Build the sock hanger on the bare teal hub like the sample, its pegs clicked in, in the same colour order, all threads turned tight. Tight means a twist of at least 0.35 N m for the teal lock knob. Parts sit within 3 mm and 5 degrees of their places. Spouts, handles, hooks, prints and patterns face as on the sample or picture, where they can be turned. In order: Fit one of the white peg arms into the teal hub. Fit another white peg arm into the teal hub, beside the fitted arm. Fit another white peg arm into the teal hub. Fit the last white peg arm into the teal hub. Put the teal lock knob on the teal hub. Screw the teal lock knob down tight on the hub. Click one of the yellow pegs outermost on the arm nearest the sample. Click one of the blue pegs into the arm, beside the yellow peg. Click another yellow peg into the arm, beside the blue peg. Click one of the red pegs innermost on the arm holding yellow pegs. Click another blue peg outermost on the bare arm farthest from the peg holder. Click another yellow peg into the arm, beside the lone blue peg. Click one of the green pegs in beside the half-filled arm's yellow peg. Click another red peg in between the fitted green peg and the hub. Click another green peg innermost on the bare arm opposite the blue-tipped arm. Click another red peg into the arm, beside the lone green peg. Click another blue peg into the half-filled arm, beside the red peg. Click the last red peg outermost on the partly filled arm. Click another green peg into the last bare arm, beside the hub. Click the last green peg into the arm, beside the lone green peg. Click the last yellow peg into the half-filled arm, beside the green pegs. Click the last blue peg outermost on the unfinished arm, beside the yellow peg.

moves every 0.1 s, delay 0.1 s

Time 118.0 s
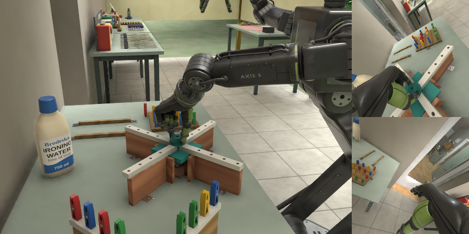C523 R541527604500600500400500502096t515488623i521606624m504606625r487607622l472604602e604532640 L496597430499600500556501417011t522470623i515432625m506455563r490457556l478458551e576534383

L501499500500499500500
hold
hold
hold
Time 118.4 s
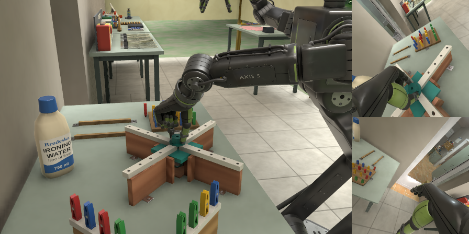C523 R541527604500600500400500502096t515488623i521606624m504606625r487607622l472604602e604532640 L496597430500600500555501416011t521469623i515432625m506455563r490457556l478458551e576534383

hold
L500499500500505500500
L500499500500508500500
L500499500499511500500
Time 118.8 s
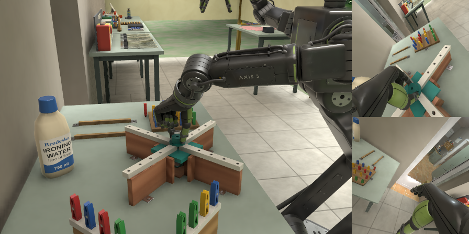C523 R541527604500600500400500502096t515488623i521606624m504606625r487607622l472604602e604532640 L496597430500600501552501415011t522469623i515432625m506455563r490457556l478458551e575534383

L501499500500500500500
hold
hold
hold
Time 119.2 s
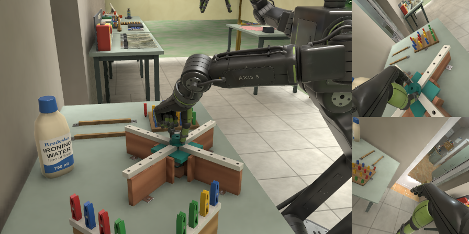C523 R541527604500600500400500502096t515488623i521606624m504606625r487607622l472604602e604532640 L496597430500600501552501415011t521469623i515432625m506455563r490457556l478458551e575535383

hold
L500499500500501500500t491463482i508547475
L500499500500497500500t495482494i504525492
L500499500499493500500t500501500i500499500
L501499500499495500500t500502500i500497500
L501499500500496500500t499503500i500495500
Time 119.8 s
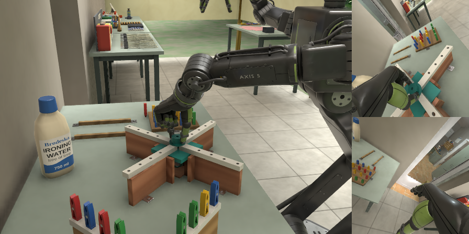C523 R541527604500600500400500502096t515488623i521606624m504606625r487607622l472604602e604532640 L496596431500600500558500418014t522472624i514431625m506455563r490457556l478458551e576534383

L502499501501486500500t497510500i500491500m500501503r500502502l500501502
L503499503500473500500t494511500i500494500m500501507r500503504l501502503
L503499503500468500500t494507500i500498500m500502507r500502507l501502505e508490497
L502499502501468500500t496502500m500500506
